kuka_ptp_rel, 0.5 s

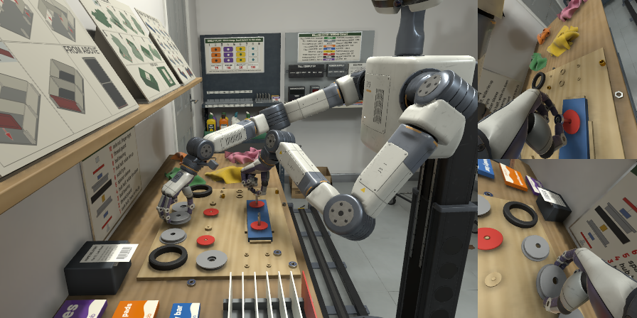R joints 68 10 -79 47 69 -44 1, 725 -17 41, 0 0 -100, 81 59 0, 64, tips 15 8 124, 23 87 126, 6 87 126, -10 40 62, -21 39 56. L joints 36 8 -57 104 22 -82 4, 475 -82 70, 14 15 -98, -55 83 5, 7, tips 18 -31 107, 18 -62 108, 6 -44 63, -10 -43 56, -22 -41 51. Torso joints 758. Base. Camera 550 966 522, -2 -96 -29, -100 3 -2

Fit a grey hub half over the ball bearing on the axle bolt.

R: PTP_REL {A1 4.74, A2 2.66, A3 -0.23, A4 6.01, A5 0.96, A6 -5.03, A7 3.66}
R: GRIP(50.0)
R: SET_ring({ring_x 0.2, ring_y 0.6, ring_z -3.6})
R: SET_little({little_x -0.7, little_y 0.1, little_z -1.5})
L: PTP_REL {A1 0.04, A2 -0.01, A3 0.03, A4 -0.06, A5 0.06, A6 0.01, A7 -0.04}
L: GRIP(0.0)
